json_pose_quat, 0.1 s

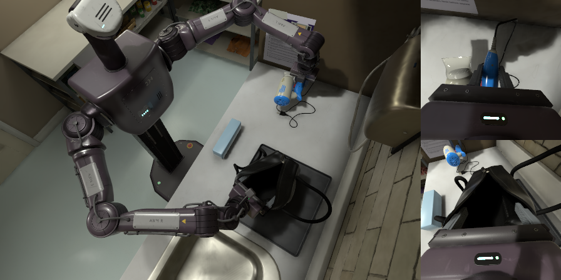R 623 6 1064, 13 83 -54, 99 -16 0, 110. L 505 574 987, -1 21 -98, 99 11 1, 35. Base. Camera 690 -219 1907, -36 29 -89, 79 60 -12
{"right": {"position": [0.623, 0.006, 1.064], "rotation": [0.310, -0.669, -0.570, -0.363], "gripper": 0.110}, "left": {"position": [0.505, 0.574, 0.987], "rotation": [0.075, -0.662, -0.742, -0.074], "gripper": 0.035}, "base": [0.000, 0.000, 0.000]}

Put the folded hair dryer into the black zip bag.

{"right": {"position": [0.623, 0.006, 1.063]}, "left": {"position": [0.517, 0.563, 1.013], "rotation": [0.082, -0.704, -0.699, -0.093], "gripper": 0.010}}
